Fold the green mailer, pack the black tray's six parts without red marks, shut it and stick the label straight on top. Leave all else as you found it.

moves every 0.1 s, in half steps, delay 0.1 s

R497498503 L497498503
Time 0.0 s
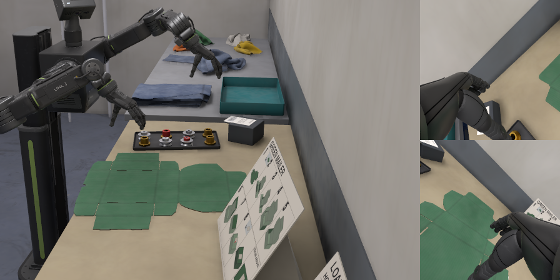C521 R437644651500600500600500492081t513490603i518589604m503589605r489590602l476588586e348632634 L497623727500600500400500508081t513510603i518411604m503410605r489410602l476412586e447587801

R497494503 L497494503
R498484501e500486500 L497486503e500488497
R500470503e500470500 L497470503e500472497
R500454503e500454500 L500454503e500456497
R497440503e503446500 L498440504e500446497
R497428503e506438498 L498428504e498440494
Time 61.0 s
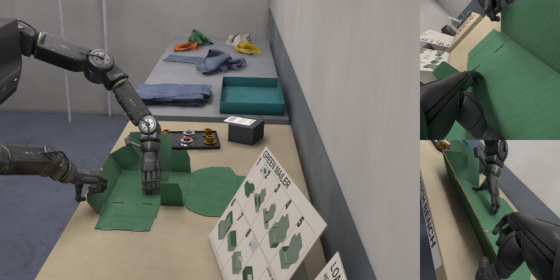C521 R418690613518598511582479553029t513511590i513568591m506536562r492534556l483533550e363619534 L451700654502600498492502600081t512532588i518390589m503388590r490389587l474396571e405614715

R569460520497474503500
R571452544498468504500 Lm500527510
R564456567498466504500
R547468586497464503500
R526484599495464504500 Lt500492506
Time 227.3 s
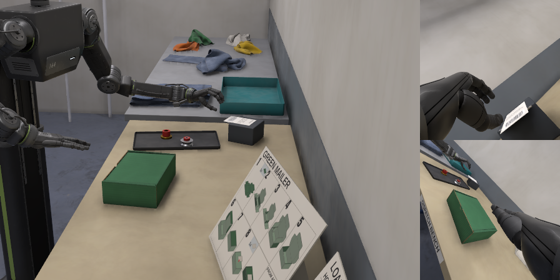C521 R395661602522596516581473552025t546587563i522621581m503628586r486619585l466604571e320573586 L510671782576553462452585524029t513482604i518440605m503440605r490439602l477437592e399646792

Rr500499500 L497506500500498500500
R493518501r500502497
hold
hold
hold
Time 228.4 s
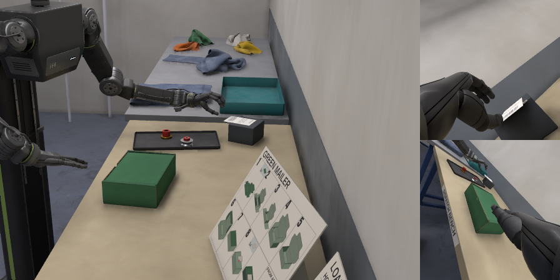C521 R394670601517597514576477561025t546587563i522621581m503628586r486619585l466604571e322577585 L511673782576553463452585523029t513482604i518440605m503440605r490439602l477437592e399647791

L513508494
L527518488
L537524482
L540528482
L540528482
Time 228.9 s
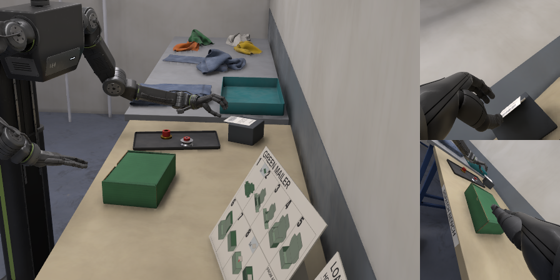C521 R394670601517597514576477561025t546587563i522621581m503628586r486619585l466604571e322577585 L515676780576553462453585523029t513482604i518440605m503440605r490439602l477437592e407646787

L537526482
L527518485
hold
hold
hold
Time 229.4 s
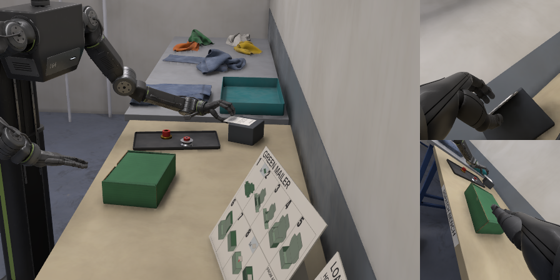C521 R394670601517597515576477561025t546587563i522621581m503628586r486619585l466604571e322577585 L521680776576553462453585523029t513482604i518440605m503440605r490439602l477437592e415644784

hold
Lt500498500i500503500m500503500r500503500l500503500
Lt500496500i500505500m500505500r500505500l500505500
Rr500499500 Lt500496500i500505500m500505500r500505500l500505500
Rr499502497 Lt500496500i500505500m500505500r500505500l500505500
Lt500497500i500505500m500505500r500505500l500505500
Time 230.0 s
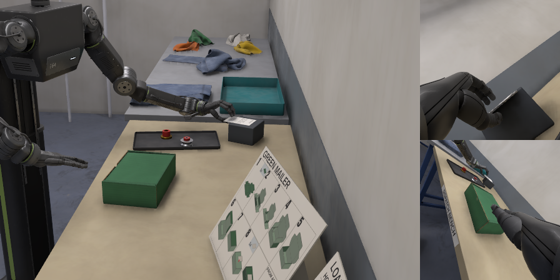C521 R394670601517597515576477561025t546587563i522621581m503628586r486618587l466604571e322577585 L521680776576553463452585524021t513478604i518444605m503445605r490444602l477442592e415644784

Lt500497500i500505500m500505500r500505500l500505500
Lt500497500i500505500m500505500r500505500l500505500
Rr500503496 L498500501t500496500i500505500m500505500r500505500l500505500
Lt500496500i500506500m500505500r500505500l500506500
Lt500496500i500506500m500506500r500505500l500506500
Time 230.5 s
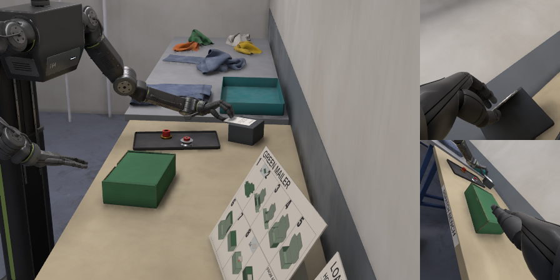C521 R394670601517597515576477561025t546587563i522621581m503628586r485619585l466604571e322577585 L521680776576553463452585524008t513473604i518452606m503452606r490452602l476450592e415644784

Lt499496501i500506500m500505500r500505500l501505500
Lt499496500
Lt500494499i500502499m500501499
L501500502500498500500i500503499m500503498r500505500l500504500
L500498500t501489496i499506498m501505498l500504500
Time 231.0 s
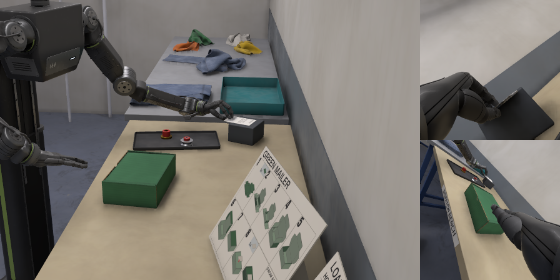C521 R394670601517597515576477561025t546587563i522621581m503628586r485619585l466604571e322577585 L521680776576553463452585523001t513471605i518457606m503456606r490458602l477456592e415644783

L498486501t501484494i499509497m501506498r500504499
Rr500499500 L498472501500502500500t502483494
Rr500502497 L498462501i499509496m500505497r501504498
L497456503
L496454501t501486495m500505497
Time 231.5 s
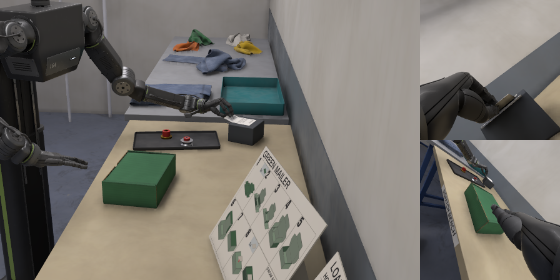C521 R394670601517597515576477561025t546587563i522621581m503628586r486618587l466604571e322577585 L522676776576553463452585524000t513467604i518459605m503458605r489461602l477460592e411645786

L496450501r500501500
L498430501501500504500
L501408502505500509500
L500392500506500513500
L497390497507500515500
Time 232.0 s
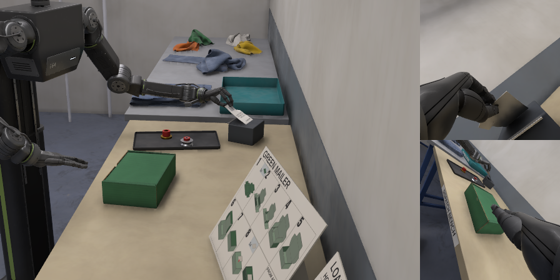C521 R394670601517597515576477561025t546587563i522621581m503628586r486619586l466604571e322577585 L522662777574557464449582525000t513467604i517458605m503458605r490463602l477460592e406641797

L496420495
L496456495
hold
hold
hold
